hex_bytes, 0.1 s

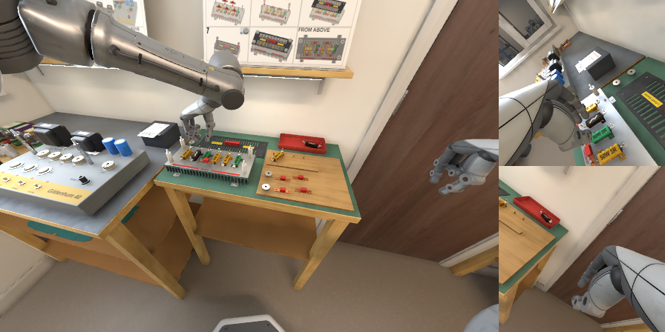R 444 284 266, -1 100 0, 23 0 97, 8, tips 16 33 134, 16 68 136, 7 47 80, -11 43 71. L -160 296 490, 0 100 -1, 97 0 -22, 19, tips 16 -33 134, 25 -68 135, 7 -68 135, -11 -43 71. Base. Head -5 41. Camera 422, 0 65 76, 100 0 0

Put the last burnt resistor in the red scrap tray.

800800800800800800EB78008008008008008008008008008008008007FF78A8797FA80A810D2A800800800800800800800800800800800800800800800800800
